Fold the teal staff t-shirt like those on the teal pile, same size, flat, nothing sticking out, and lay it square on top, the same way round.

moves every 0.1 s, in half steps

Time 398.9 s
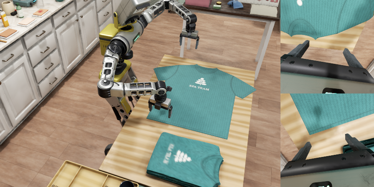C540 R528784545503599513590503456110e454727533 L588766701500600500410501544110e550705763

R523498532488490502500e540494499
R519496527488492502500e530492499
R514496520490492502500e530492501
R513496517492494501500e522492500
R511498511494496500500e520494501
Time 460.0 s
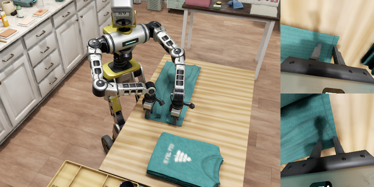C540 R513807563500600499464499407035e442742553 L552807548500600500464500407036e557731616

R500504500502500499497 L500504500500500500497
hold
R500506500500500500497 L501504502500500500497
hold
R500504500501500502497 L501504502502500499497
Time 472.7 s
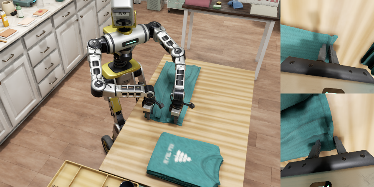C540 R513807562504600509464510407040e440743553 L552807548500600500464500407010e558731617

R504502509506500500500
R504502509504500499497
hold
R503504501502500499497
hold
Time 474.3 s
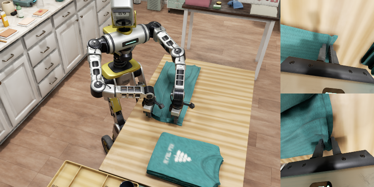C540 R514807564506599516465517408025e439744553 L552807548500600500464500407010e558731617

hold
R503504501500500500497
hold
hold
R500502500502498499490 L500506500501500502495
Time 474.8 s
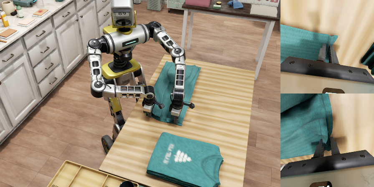C540 R514807564506599516464517408020e439744553 L552807548500600500464500407010e558731617

R500502500502498499490 L500506500501500502495
R500502500500500500494 L501506502502500499500
R502502499500502500494
hold
R499504498500500500500
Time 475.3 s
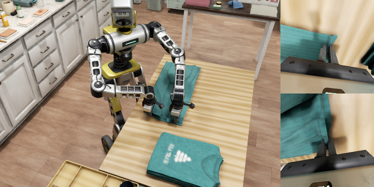C540 R514807564506598516465518408008e439744553 L552807548500600500464500407008e557731616

hold
hold
R497490499494500502500 L498492501498500501500
R497474497489500504500 L498476501496500501500
R497454497481500507500 L499454498493500503500
R497440499478500509500 L499440496493500503500
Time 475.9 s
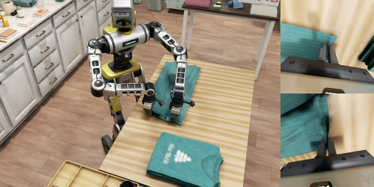C540 R514802564504600509464510407007e440741552 L552802548499600497464497407008e561727618

R497436499478500509500 L501436497493500505500
R497438497478500510500 L499440498493500505500
R497450497482500509500 L499450496493500503500
R497466499487500505500 L499466498494500502500
R497484499 L500484500
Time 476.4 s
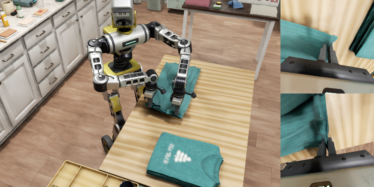C540 R513788564497600491465490407007e445731551 L552788547496599490464490407008e567719622

hold
hold
hold
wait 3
L498502501
R501500502
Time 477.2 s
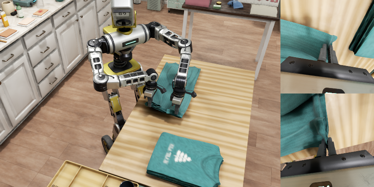C540 R513787564496599491465490407007e445731551 L552787547496599490464490407007e567719622

hold
hold
hold
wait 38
R497486497496500501500 L499486498496500501500
R496472495493500503500 L498470494493500503500
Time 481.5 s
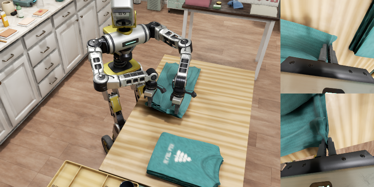C540 R513786564496599490465489407007e445730551 L552786547496599489464489407006e568718622

R496456495489500504500 L496454495489500504500
R493446494487500505500 L496446495487500505500
R493440494485500506500e508454499 L496440495487500505500
R496440495485500506500 L496440495487500505500
R496440495485500506500 L498440494485500506500
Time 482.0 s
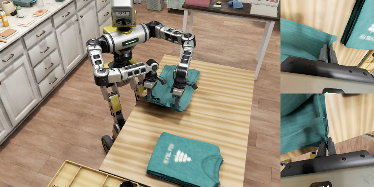C540 R511772562492597477465476409007e447721551 L551772546492597478465477409006e573711627

R496440495488500507500e512416508 L498440494485500506500
R499436496488500507500e512394515 L499436496485500506500
R499432496485502506500e512406521 L499432498485500506500
R499428498485502506500e510412526 L499428498486500508500e513468523
R499424498485500506500e509408535 L499424498486500508500
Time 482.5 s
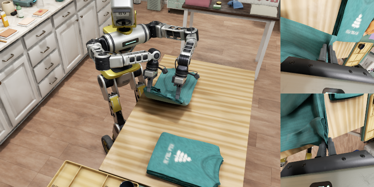C540 R511754561487593465466463414007e451698555 L550754545486593465467462413006e577704634

R499422498485500506500e507412540 L499424498485500506500
R500426500485500506500e509428539 L500426500485500506500
R500436500484500508500e511440539 L500436500485500506500
R501448502486500508500e511448539 L501448502485500506500
R501466504487500505500e510460532 L501468504487500505500
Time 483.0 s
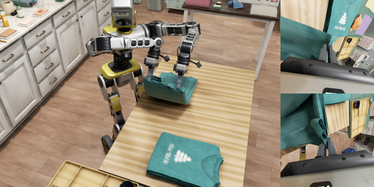C540 R511736561481586452469449420007e453678566 L550736545482586452469449420006e580699640

R504482509491500504500e511472528 L504482509491500504500
R509496522e516478526 L509494522
R515502539500500500500e522486524 L517502538
R522506556502500499500e530492523 L523506555504500499500
R525508565504500499500 L525510565
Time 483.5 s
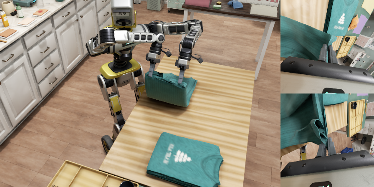C540 R514734569480584450470446421007e458673573 L553734553481584449470446421006e586699649

R526510567504500499500 L525510565504500499500
R524512563504500499500 L524512563506500498500
R522514558504500499500 L522514558
R520518552504500499500 L520518552504502500500
R519524549504500499500 L519524549504502500500
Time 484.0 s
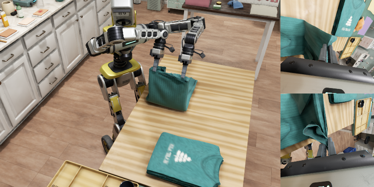C540 R520738586481586452469449420007e468674579 L560738569482586452469449420006e592701663

R517528545504500499500 L518530547504500499500
R517534545504500499500 L517534545504500499500
R517538545504500499500 L517538543504500499500
R518542542504500499500 L517544543504500499500
R515544539504500499500 L516546541504500499500
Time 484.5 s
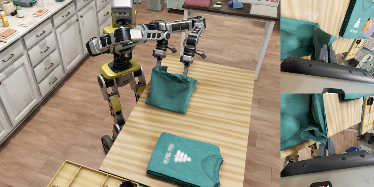C540 R525747598482588455469452418007e477679584 L564747582483588455469452418006e595706675

R512538532 L514536531
R508526521e517520504 L508524521502500499500
R504512509 L504512509
R501504502
R500500500501500497500 L500500500
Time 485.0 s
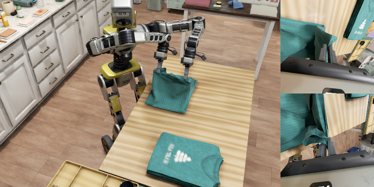C540 R527753603483588456468453418007e481683586 L566753586483588456468453418006e596709680

hold
R500500500500500500500
hold
L500500500
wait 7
L499500498 B500500502
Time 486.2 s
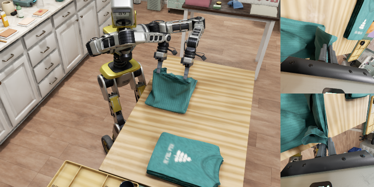C540 R527753603483588456468453418007e481683586 L566753586483588456468453418006e596709680

R497500499 B500500503
L497500499 B500500504
R497498497500502500500 L497500497500502500500 B500500505
R497498497 L496500495 B500500506
R497500497500502500500 L495500493500502500500 B501500507
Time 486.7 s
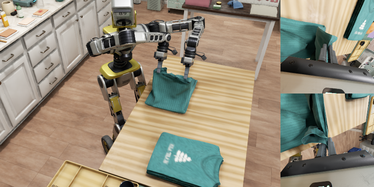C540 R527753603484588456469453417007e482682586 L567753587484588456469453417006e596709681

R494500496500502500500 L493500492500502500500 B501500508
R493500494500504500500 L492500490500502500500 B500500509
R493500494 L492500490500504500500 B500500510
R492500495500504500500 L489500489500504500500 B500500511
R491500493500504500500 L489500487500504500500e498492484 B501500513
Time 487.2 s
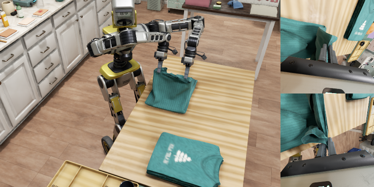C540 R528753604484588456469453417007e483682585 L567753588484588456469453417006e595709682

R490500491500504500500 L488500485500504500500e498490484 B501500514
R490500491500504500500 L487498483500506500500 B501500514
R488500490500506500500 L485500482500506500500 B500500515
R488500490500506500500 L482500481500506500500 B500500516
R488500490500506500500 L482500481498506501500 B501500517
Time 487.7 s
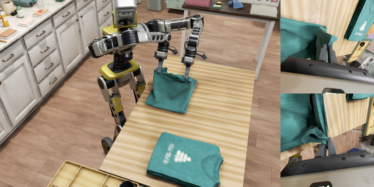C540 R528753604484588456470453417007e486681583 L568753589484589456470454417006e594707683

R485500489500506500500 L484500480498506501500 B501500518
R484500487500508500500 L483500479500506500500 B501500519
R484500487500508500500 L481500477500506500500 B501500520
R484498487501508502500 L478500476500508500500 B501500520
R483500485501508502500 L479500474500508500500 B501500521
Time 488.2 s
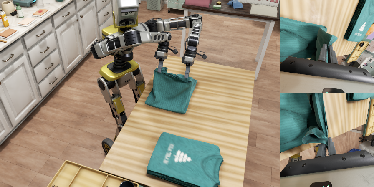C540 R528753605484588456471453417007e489681580 L568753589484588456471453417006e592707684

R482500486500508500500 L477498474500508500500 B501500521
R481500484500508500500 L477498474500508500500 B501500522
R481500484500508500500 L477500473500508500500 B501500523
R481500484498508501500 L476500471500508500500 B501500523
R481500484498508501500 L476500471500508500500 B501500523
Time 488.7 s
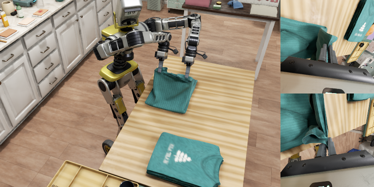C540 R529753605485588456471453416007e493680578 L569753590485588456471453416006e590706685

R481500484500510500500 L474500471500510500500 B501500524
R480500482500510500500 L473500470500510500500 B501500525
R478500483500510500500 L475500469500510500500 B501500525
R478500483500510500500 L474500467498510501500 B501500524
R478500481500510500500 L473500468498510501500 B501500525
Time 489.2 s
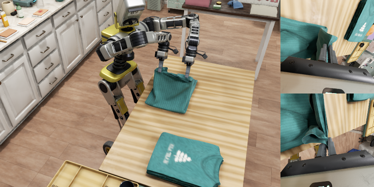C540 R529753605485588455471453417007e498679575 L569753590484588456471453417006e586707686

R478500481500510500500 L473500468500510500500e491490465 B501500525
R478498483500510500500 L473500468500510500500e491490465 B501500525
R478498483500510500500 L473498468499510498500e492498462 B501500525
R478500481501510502500 L473500468500508500500 B501500525
R478500481501510502500 L473500468500510500500 B501500525
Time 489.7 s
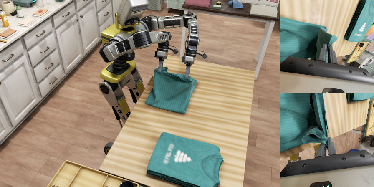C540 R529753605485588456471453416007e502678572 L569753590485588456472453416006e583706686

R478500481500510500500 L473500468500510500500 B501500525
R480500482500510500500 L473500468500510500500 B501500525
R478500483498510501500 L473500468500510500500 B501500525
R478500481498510501500 L473500468500510500500 B501500524
R478500481500510500500 L474498467498510501500 B501500524
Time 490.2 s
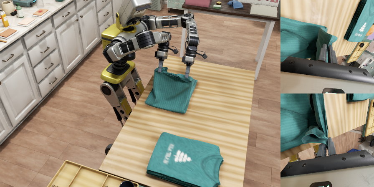C540 R529753605485588455472453417007e507677570 L569753590485588456471453416006e578707686

R479500480500510500500 L474498467498510501500 B501500523
R480500482500510500500 L473500470500508500500 B501500523
R478500483500510500500 L473500470499508498500 B501500522
R479500484500510500500 L473500470499510498500 B501500522
R481500484500508500500 L476500471500510500500 B501500521
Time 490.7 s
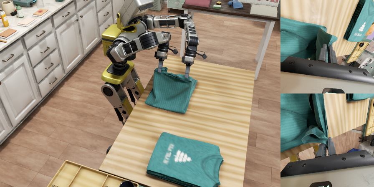C540 R528753605484588456471453417007e511677568 L568753589485588455471453417006e574707686

R483498483500508500500 L477500473500508500500 B501500521
R481500484500508500500 L477500473500508500500 B501500520
R482500486500508500500 L477500473500508500500 B501500519
R482500486501508502500 L479500474500508500500 B501500518
R483500485500508500500 L480500476500508500500 B500500518
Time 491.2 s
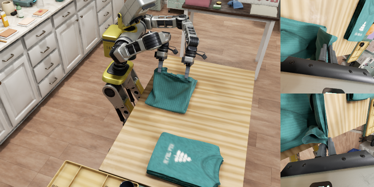C540 R528753604484588456471453417007e515676566 L568753589484588456470453417006e570708685

R484500487500508500500 L480500476500508500500 B500500517
R484500487500508500500 L480500476500506500500 B501500516
R486500486498508501500 L481500477500506500500 B501500515
R487500488498506501500 L483500479500506500500 B501500514
R486498491500506500500 L484498480500506500500 B500500513
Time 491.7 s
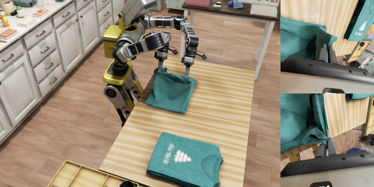C540 R528753604484588456470453417007e518676565 L568753588484588456470453417006e567708684

R488500490500506500500 L485500482500506500500 B500500512
R488500490500506500500 L485500482500506500500 B500500511
R490500491500504500500 L485500484498504501500 B501500510
R490500491500504500500 L488500485498504501500 B501500509
R491500493500504500500 L491500487500504500500 B500500508
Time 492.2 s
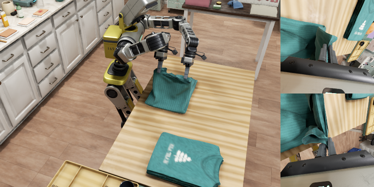C540 R527753603484588456469453417007e519676564 L567753587483588456469453417006e564709683

R492500495500504500500 L489500489500504500500 B500500507
R493500494 L490498491500504500500 B500500506
R496500495500502500500 L493500492 B500500505
R496500495500502500500 L495500491500502500500 B500500503
R494498496500502500500 L495500493 B501500502
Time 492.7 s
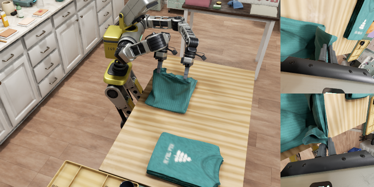C540 R527753603484588456469453417007e520676563 L566753587483588456469453418006e562709682

R497500497500502500500 L496500495500502500500
R497500499 L499500496
R497500499500502500500 L497500497
R497500497 L496500495
R499500498
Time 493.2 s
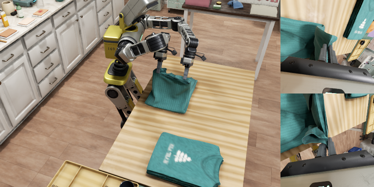C540 R526753602483588456467453418007e520677562 L566753586483588456468453418006e562709680

hold
L501500502
hold
hold
hold
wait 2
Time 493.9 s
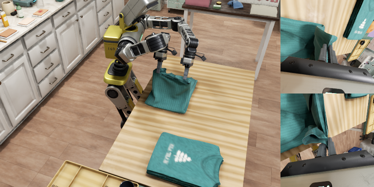C540 R526753602483588456467453418007e520677562 L566753586483588456468453418006e562709681

R504508509 L504508511
R508516521 L509516522
R515524533498500501500 L515524535498500501500
R518530540 L518530540
R518534542498500501500 L519534544498500501500
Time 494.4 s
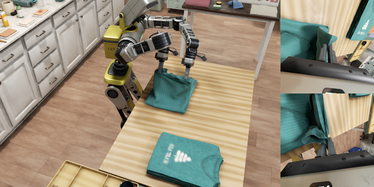C540 R529759610483588455468452418007e527678569 L569759593483588455468452418006e565712688

R518536542 L519536544498500501500
R518536542498498501500 L518534542
R518536542 L518534542498500501500
R518536540498500501500 L518536542
R518536540 L518538542498500501500
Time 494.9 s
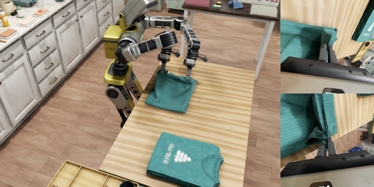C540 R534769621482587453469450419007e537684583 L574769605482587454468450419006e569718700

R518536540498500501500 L518536540
R518536540 L518536540498500501500
R517538538498500501500 L518538540497500503500
R517538538498500501500 L518540540
R518538540498500501500 L517540538498500501500
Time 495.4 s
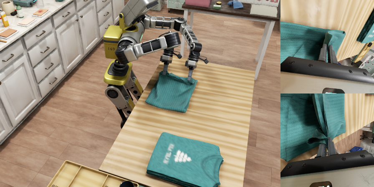C540 R539779632481585452469448420007e544692597 L579779616481586452469448420006e570724711

R518540540498500501500 L517540538498500501500
R517540538496500501500 L517538538496500501500
R517540538 L517538538
R515540539498498501500e510550537 L517540538498500501500
R515540539e510560531 L515540539498500501500
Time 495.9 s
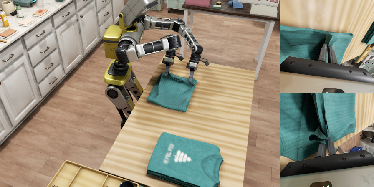C540 R543790643480584449470445422007e547704609 L583790627480584450470446421006e569731720

R511540541498500501500e507566525 L511540541496498501500
R508540542e503562531 L508540542
R506540543e500564532 L506540543498500501500
R505536541497500499500e496558534 L505538541e496514519
R502528533 L504528533e490512525
